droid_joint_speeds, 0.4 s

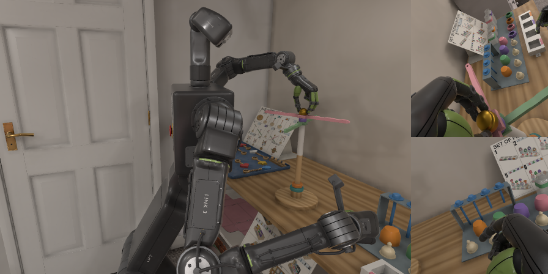R joints -17 29 23 120 81 -57 23, 398 -255 971, 19 85 -49, 98 -19 4, 47, tips 15 4 125, 16 89 126, 6 43 74, -10 40 66, -21 39 60. L joints 127 54 -107 107 114 -60 0, 457 159 1199, 0 0 -100, -63 78 -1, 21, tips 14 -29 124, 25 -68 125, 6 -62 125, -10 -43 56, -22 -42 51. Torso joints 474. Base. Camera -79 -857 1383, 13 95 -27, 99 -14 0

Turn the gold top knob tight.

[0.00, 0.00, 0.00, 0.00, 0.00, 0.00, 0.00, 0.51, 0.000, 0.000, 0.000, 0.000, 0.000, 0.000, 0.000, 0.000, 0.000, 0.000, 0.000, 0.000, 0.000, 0.000, 0.000, -0.10, -0.01, 0.09, -0.10, 0.15, -0.06, -0.33, 0.94, 0.000, 0.000, 0.000, 0.000, 0.000, 0.000, 0.000, 0.000, 0.000, 0.000, 0.000, 0.000, 0.000, 0.000, 0.000, 0.000, 0.000, 0.000, 0.000]
